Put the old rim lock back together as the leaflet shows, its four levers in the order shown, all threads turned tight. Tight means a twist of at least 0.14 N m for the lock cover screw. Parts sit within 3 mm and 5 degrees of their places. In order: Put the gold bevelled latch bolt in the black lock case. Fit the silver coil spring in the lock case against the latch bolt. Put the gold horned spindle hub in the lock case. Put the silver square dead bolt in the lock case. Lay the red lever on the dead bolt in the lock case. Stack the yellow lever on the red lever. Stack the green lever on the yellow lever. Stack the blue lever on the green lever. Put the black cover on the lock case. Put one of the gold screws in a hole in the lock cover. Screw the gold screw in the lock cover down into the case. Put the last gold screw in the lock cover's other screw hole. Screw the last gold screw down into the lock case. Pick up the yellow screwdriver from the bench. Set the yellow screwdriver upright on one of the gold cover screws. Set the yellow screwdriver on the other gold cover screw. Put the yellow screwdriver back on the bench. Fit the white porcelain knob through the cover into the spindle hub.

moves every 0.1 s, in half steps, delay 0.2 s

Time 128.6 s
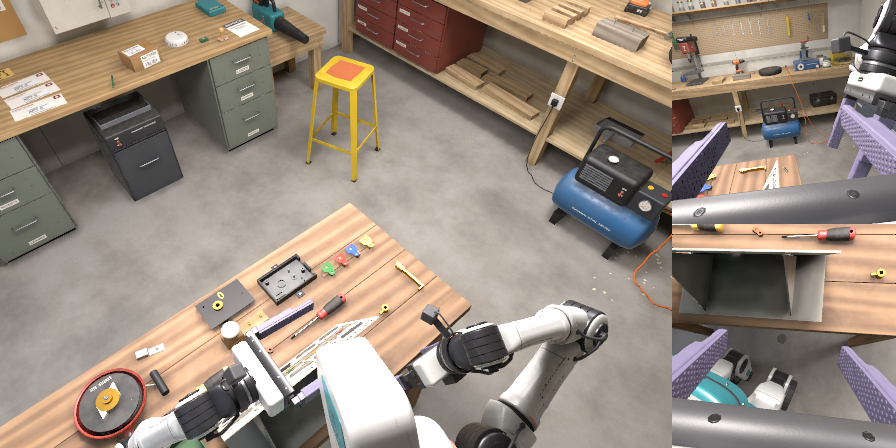C550 R538734345463590521578518560128e624707358 L502695348579511561561498421128e405749306

hold
R490492514502500501500 L488496507496496505500
R471482535506500500500 L468490518490490512500
R454472559509500498500 L442488529482482520500
R441464575513500499500 L416494538473474528500
R435458581515500500500 L404502543468468532500
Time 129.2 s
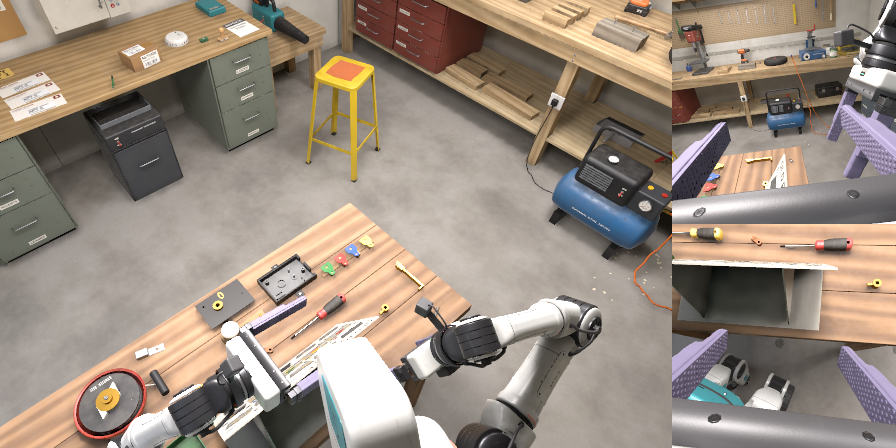C550 R532731352463590524578515561128e618705362 L495693352573522565567498426128e402740306

R435456581515502500500 L398512543466466532500
R434458583515502500500e441474523 L397524541464468529500
R434458583515500500500 L399534539461468526500
R436456584516500501500 L402542536462468524500e495434480
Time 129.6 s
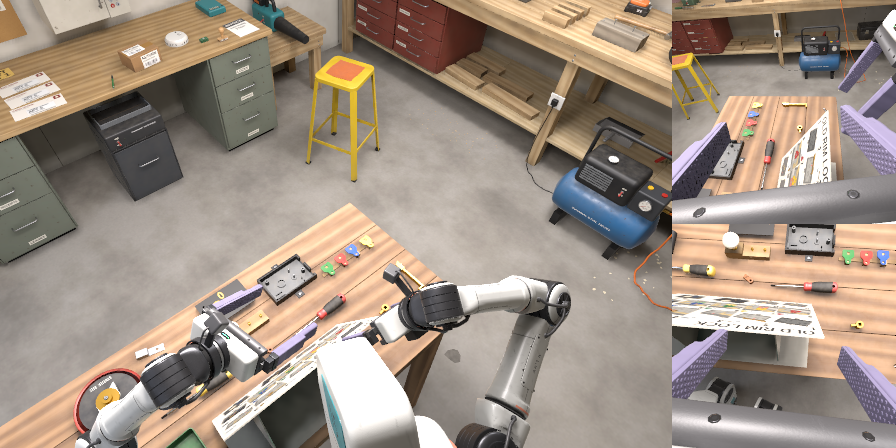C550 R516721372464587534578508562128e604700369 L470697362545557569584498447128e398721304

R436456584516500501500 L407550533462470522500e489432466
R440458576515500500500 L421548527468474516500e489448466
R450464565512500501500 L440542520476480512500e494466477
R467476542510500503500 L463530512486488506500e499480489
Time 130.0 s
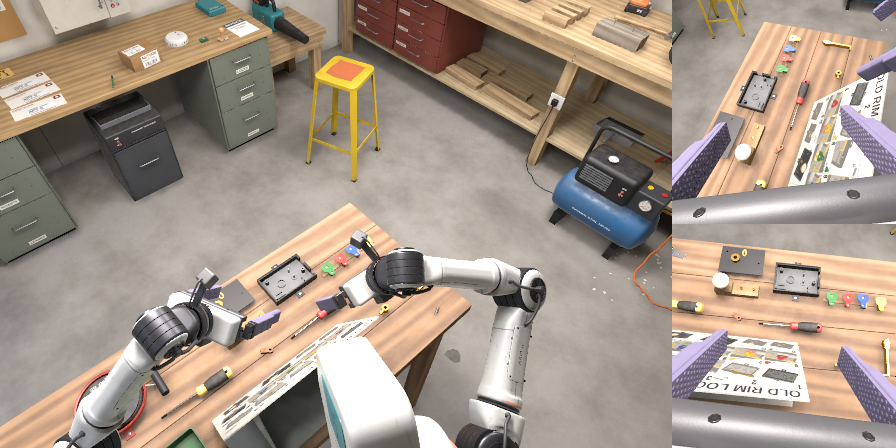C550 R503712389465584542578501563128e591695372 L452707369522579557594499466128e397708298

R487490517
hold
R500498500
hold
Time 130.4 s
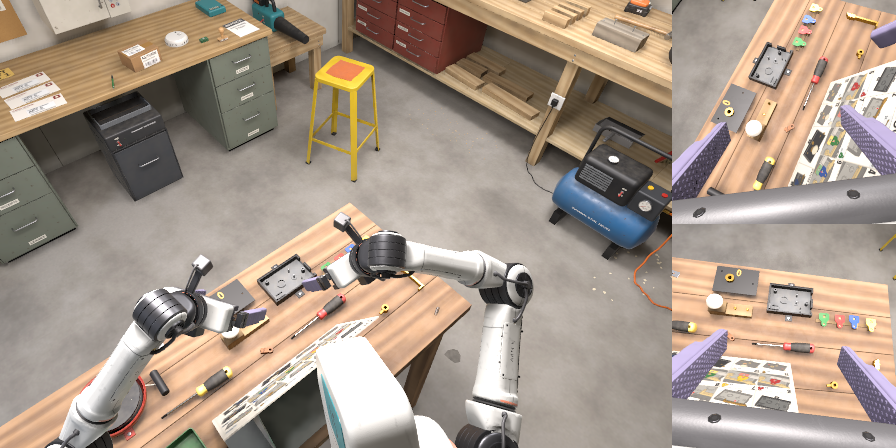C550 R500710392464582544578500563128e587694373 L449710370518582554595500469128e396706296

hold
E497500
L500500500499500502500 E482498
E455495
E422491
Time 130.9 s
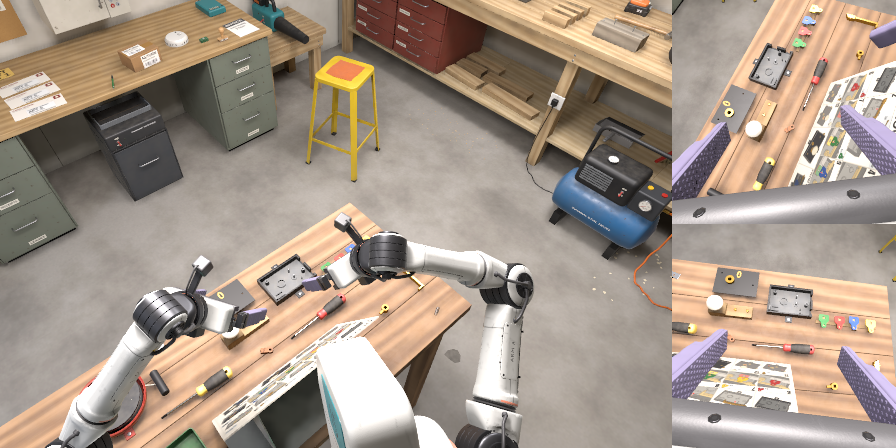C550 R500710392464582545578500563128e587694373 L449710370518582554595500469128e396706296

E391488
E368485
E356484
E355484
